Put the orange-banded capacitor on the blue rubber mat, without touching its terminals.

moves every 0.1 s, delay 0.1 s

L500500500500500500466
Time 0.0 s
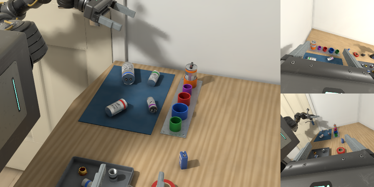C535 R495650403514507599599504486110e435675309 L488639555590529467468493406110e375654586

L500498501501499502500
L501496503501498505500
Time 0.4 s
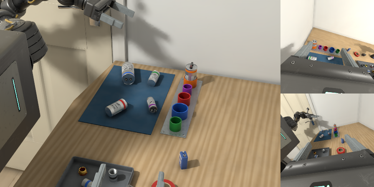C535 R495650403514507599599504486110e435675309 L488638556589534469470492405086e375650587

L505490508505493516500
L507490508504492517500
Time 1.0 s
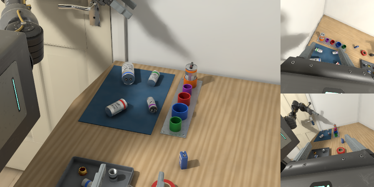C535 R495650403514507599599504486110e435675309 L492633560577562485486493401076e388618594

L516502504503490516500e529438489
L518505503503489516500e531436483
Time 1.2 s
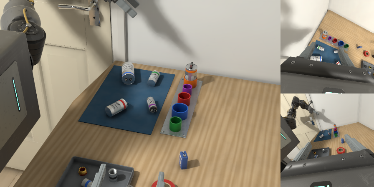C535 R495650403514507599599504486110e435675309 L495632562569572492495494400076e395607593

L523509500502489515500e540445483
L527514499501488514500e549455483
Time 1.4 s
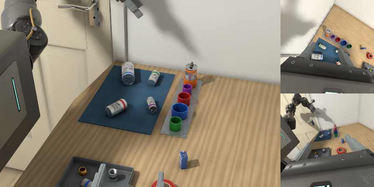C535 R495650403514507599599504486110e435675309 L499633562560580499504496400076e401594590

L532521498501487514500
L536528496501487513500
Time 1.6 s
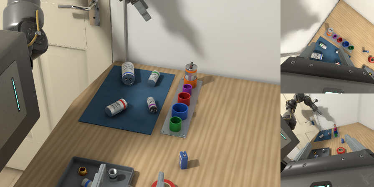C535 R495650403514507599599504486110e435675309 L503635562554584503510497401076e411584587

L539534493500487511500
L539537492499488508500
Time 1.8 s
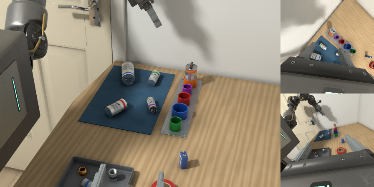C535 R495650403514507599599504486110e435675309 L513642561543590509522499402076e424578583

L537539492499489506500
L536541493499489504500
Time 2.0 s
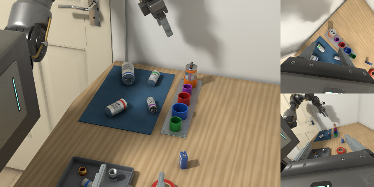C535 R495650403514507599599504486110e435675309 L521650559537592511530500405076e437575579

L535542493499490503500
L533544493498492502500
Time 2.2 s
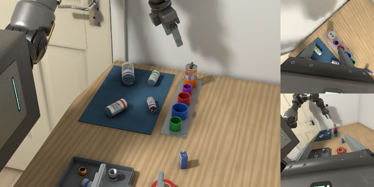C535 R495650403514507599599504486110e435675309 L526656558534593513536500407076e449575575

L527540495499493502500
L519533498499495501500
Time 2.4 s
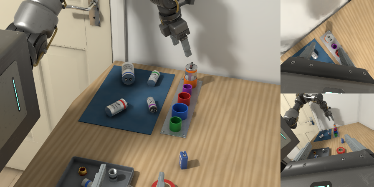C535 R495650403514507599599504486110e435675309 L535667556531594514542500409076e459578572

L511520500500497501500
L504510501
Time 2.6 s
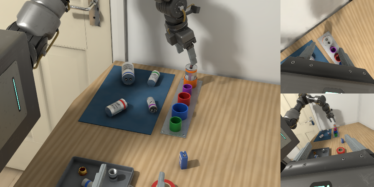C535 R495650403514507599599504486110e435675309 L538674556529595515545500411076e466580569

L500503501
hold
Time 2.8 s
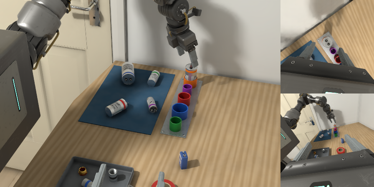C535 R495650403514507599599504486110e435675309 L539675556528595515546501411076e469581568

L500500500
hold
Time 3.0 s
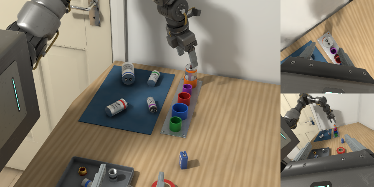C535 R495650403514507599599504486110e435675309 L539675556529595515546500411076e468582568

hold
L502507501
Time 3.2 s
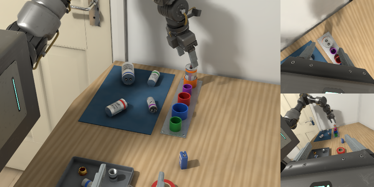C535 R495650403514507599599504486110e435675309 L539675556529595515546500411076e469582568

L505515503
L507523504
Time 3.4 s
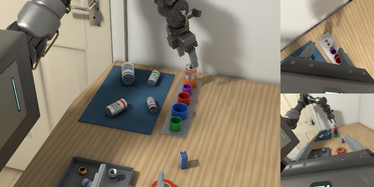C535 R495650403514507599599504486110e435675309 L539677556529595515546500411076e469582568

L509526504
L508523503
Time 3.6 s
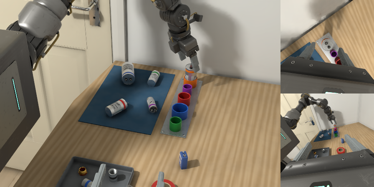C535 R495650403514507599599504486110e435675309 L541682557528595515546501411076e471584568

L506517503
L504513502499500499500
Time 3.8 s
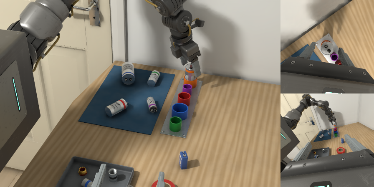C535 R495650403514507599599504486110e435675309 L543687558528595515546501411076e474587568

L503511502
L502507502
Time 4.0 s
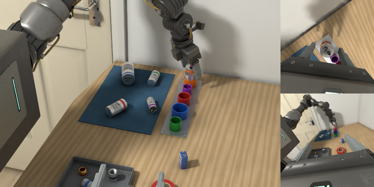C535 R495650403514507599599504486110e435675309 L543688558529595515546500411076e475589568

hold
hold
